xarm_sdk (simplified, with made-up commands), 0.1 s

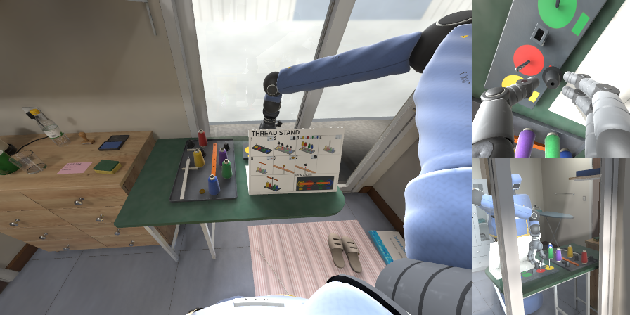R 769 -310 70, -1 0 -100, -96 -29 1, 44, tips 0 -34 177, 15 32 178, -15 33 178. Base. Camera 139 -23 637, 72 -14 -68, -19 -98 0
arm.set_servo_cartesian([769.1, -309.7, 69.8, 179.7, 0.3, -73.2])
arm.set_gripper_position(244)
arm.move_thumb(0.0, -33.8, 176.9)
arm.move_index(15.2, 32.3, 178.1)
arm.move_middle(-15.2, 32.6, 178.2)
base.move(0.0, 0.0, 0.0)

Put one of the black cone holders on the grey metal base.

arm.set_servo_cartesian([768.3, -309.4, 55.4, 179.8, 0.1, -73.2])
arm.move_thumb(0.0, -33.5, 176.9)
arm.move_index(15.2, 32.9, 178.1)
arm.move_middle(-15.2, 32.7, 178.2)
